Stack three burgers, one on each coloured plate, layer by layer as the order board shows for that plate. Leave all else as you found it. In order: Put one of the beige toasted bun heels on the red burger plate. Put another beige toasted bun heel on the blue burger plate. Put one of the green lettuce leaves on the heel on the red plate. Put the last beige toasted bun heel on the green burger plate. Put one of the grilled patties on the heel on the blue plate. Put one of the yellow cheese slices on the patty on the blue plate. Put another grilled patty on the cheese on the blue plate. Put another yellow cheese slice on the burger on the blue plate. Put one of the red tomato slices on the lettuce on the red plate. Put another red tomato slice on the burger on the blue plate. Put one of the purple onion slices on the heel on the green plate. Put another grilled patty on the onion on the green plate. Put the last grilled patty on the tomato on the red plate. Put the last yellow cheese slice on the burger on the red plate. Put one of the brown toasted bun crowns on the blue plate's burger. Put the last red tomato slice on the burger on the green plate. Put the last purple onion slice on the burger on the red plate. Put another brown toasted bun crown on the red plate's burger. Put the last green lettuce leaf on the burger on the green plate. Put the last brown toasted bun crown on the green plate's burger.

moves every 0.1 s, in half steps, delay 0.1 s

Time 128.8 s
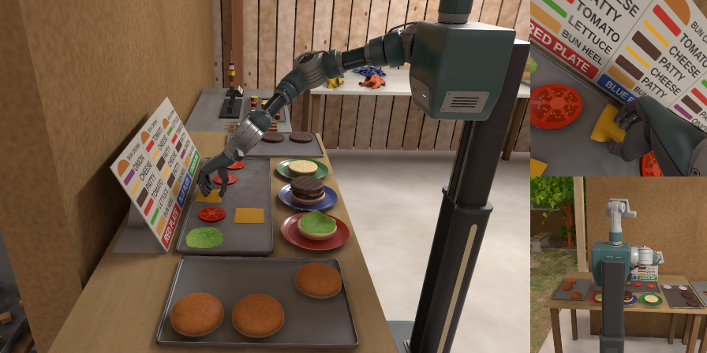C526 R465659540498600500400498503028t515524625i521570626m504564625r487560622l472565609e541572593

Rt500506500m500495500r500494500l500494500
Ri500499500m500495500r500494500l500494500
Rt500505500i499500500m500495500r500494500l500494500
Rt500507500i500501500m500494500r500494499l501494500
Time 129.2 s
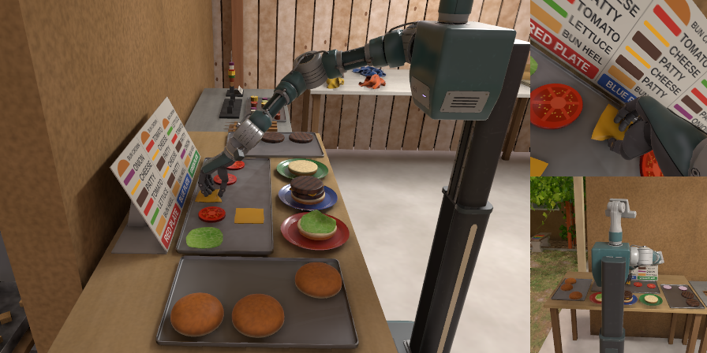C526 R465659540498600500400498503022t515527625i521570625m504560626r487552622l472557609e541572593

Rt500507500m500499500r500495499l501494500
Rt500507499l500494500
Rt500508499
R504508499t500508499
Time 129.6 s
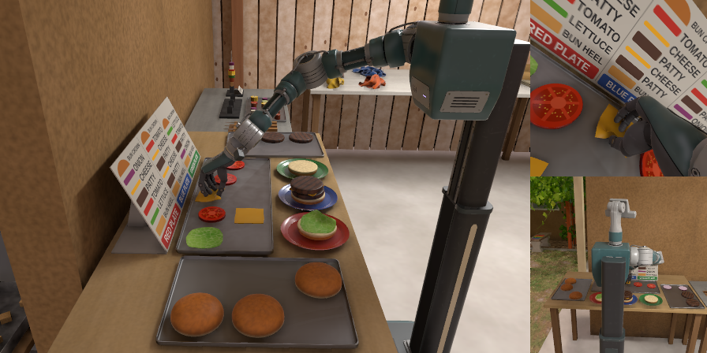C526 R465659540498600500400498503018t515533625i521571625m504560626r487547621l472550610e541572593

R504494499
R504478499t500508499
R502452499t500507499
R504434499t500505500
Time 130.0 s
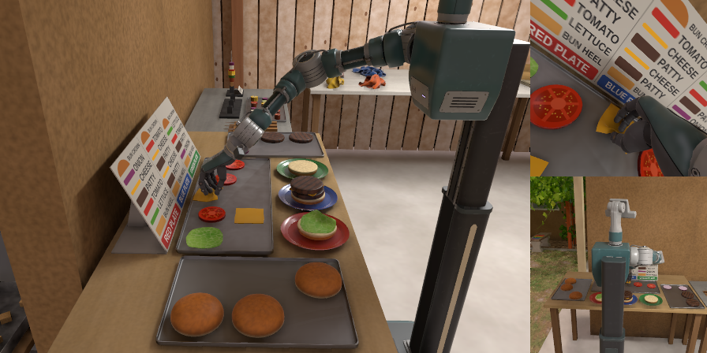C526 R465655540499600500400499503010t515540624i521571625m504560626r487547621l472549610e541569595

R504436499t500505500e497462516
R503450497t500504500
R501472497t500504500
Rt500501499i500499500m500498499r500512500l500509500
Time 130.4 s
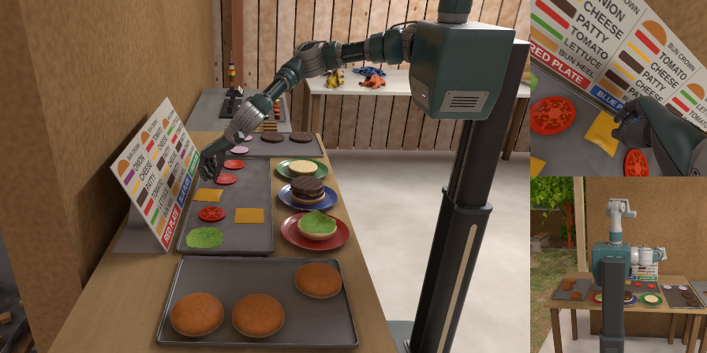C526 R466645540498600500400498503004t515545624i521571625m504560626r487547621l472549610e541563598

R502498499t501505498i500496500m500497499l501512500
Rt500497500i500496500m500495500r500501500l501502500
Ri500495500m500496500r500496501
Ri500495500m500495500
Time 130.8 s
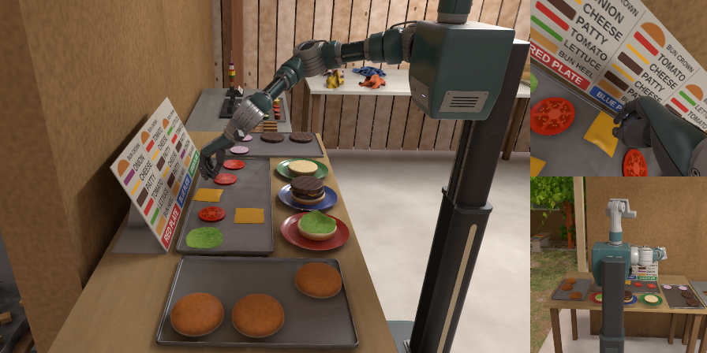C526 R466644540499600500400499503001t515545624i521567625m504555625r487553622l473555610e541563598

R501496497500502500500t500486500i500496500m500508500r501508500l499509500
R500488500500506500500t500482500i500503500m500513500r501512499l499514500
R499492503500508500500t500479500i500510500m501513500r501515500l500516500
R499510504500510500500t500484500i500511500m500514500r500516500l500513500
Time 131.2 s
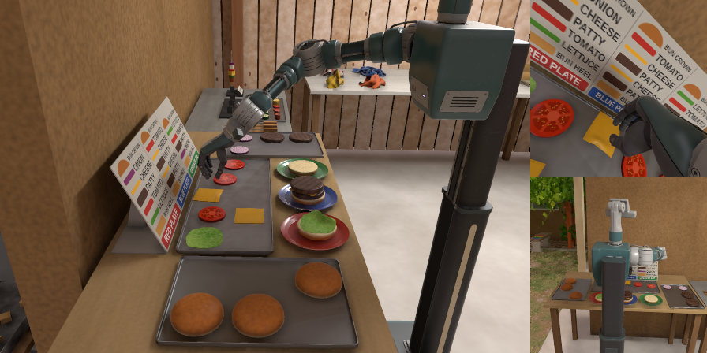C526 R465643540499600500400499506024t515527624i521568625m504565625r488564621l472567610e541563598

R499520503500508500500t500491500m500510500l501510500
Rl500507499
R501502497
Rr500501500
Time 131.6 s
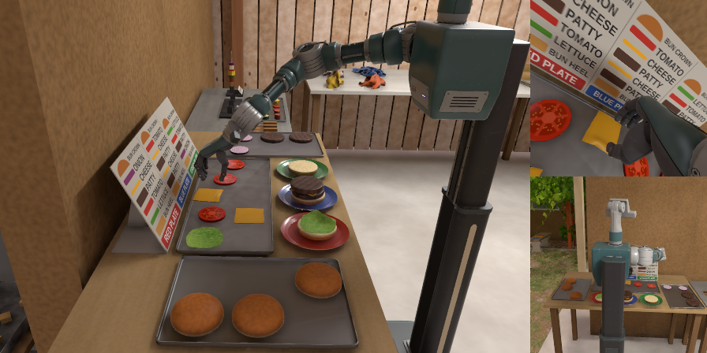C526 R465646541499600500400499510041t515518624i521575625m504575625r488575621l472577609e540565597

hold
R501508497
R501528496
R501546496
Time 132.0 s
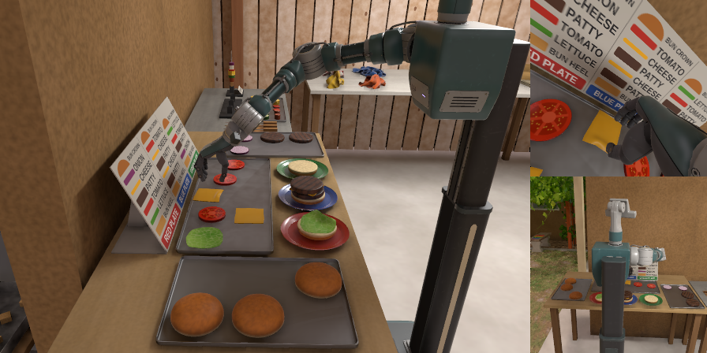C526 R465650540499600500400499510042t515518624i521575625m504575625r488576621l472578609e540566596

R501554496e500528479
R501550497e497526478
R501538497
R503522497
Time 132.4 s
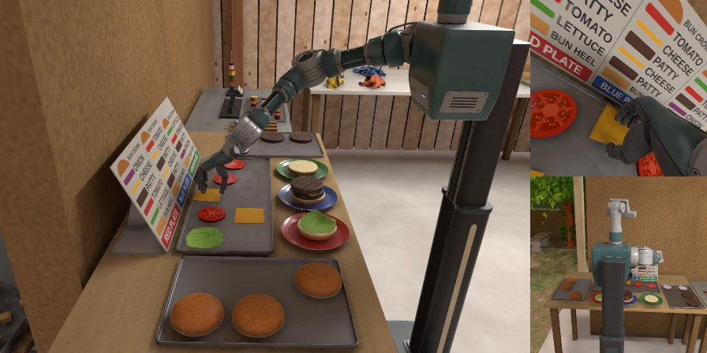C526 R464659540499600500400499510042t515518624i521575625m504575625r488576621l472578609e540572592

hold
R504504499
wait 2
R504506499t500505500i500495500m500496500r500495500l501494500
R504508499
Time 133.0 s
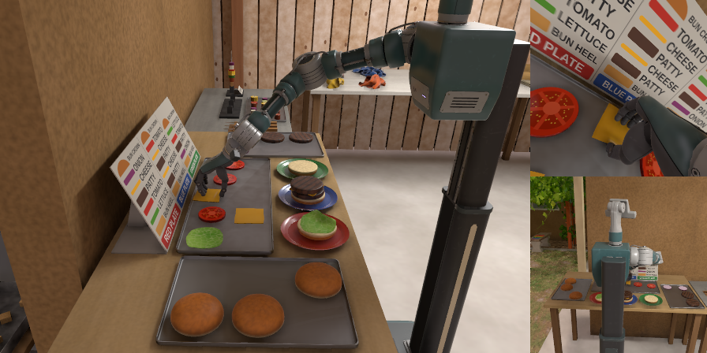C526 R464659540498600500400498510041t515518624i521575625m504575625r488576621l472578609e540572592

Ri500495500m500495500r500495500l500494500
Rt500505500i500495500m500495500r500495500l500495500
Rt500505500i500495500m500495500r500495500l500495500
R504510501t500505500i500494500m500495500r500495500l500495500
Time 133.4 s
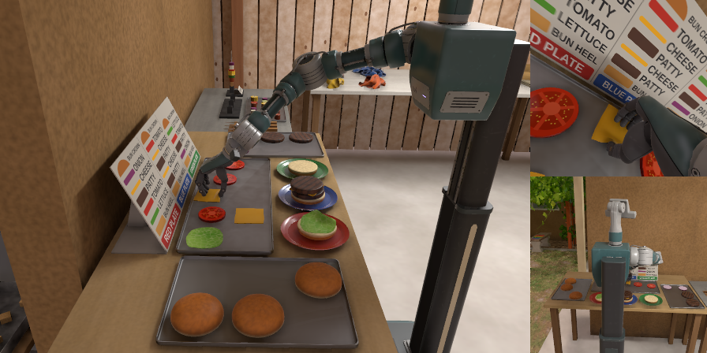C526 R464659540498600500400498510035t515521625i521571626m504570625r488568622l472569609e540572592

Rt500506500i500494500m500495500r500495500l500495500
R506510500t500506500i500493500m500495500r500495500l500495500
Rt500506500i500497500m500494500r500495500l500495500
Rt500506499i500498499m500494499r500495500l500496500
